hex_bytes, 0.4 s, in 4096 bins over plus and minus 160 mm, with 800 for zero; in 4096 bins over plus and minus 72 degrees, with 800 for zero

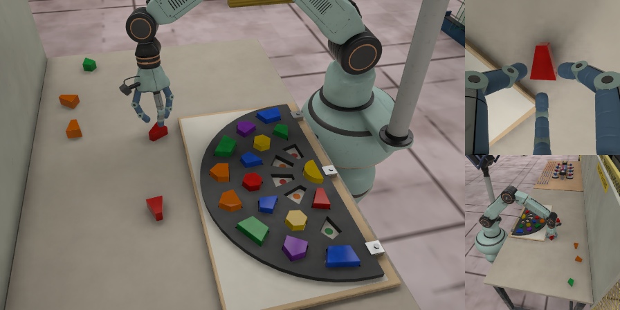R -190 688 874, 7 98 -21, -41 22 89, 42, tips 0 -29 146, 25 15 146, -25 13 146. Base. Camera 742, 2 69 73, 100 -2 0

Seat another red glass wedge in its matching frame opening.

81479E8546C77D17EEADE8007F380980280780C800800800800800800
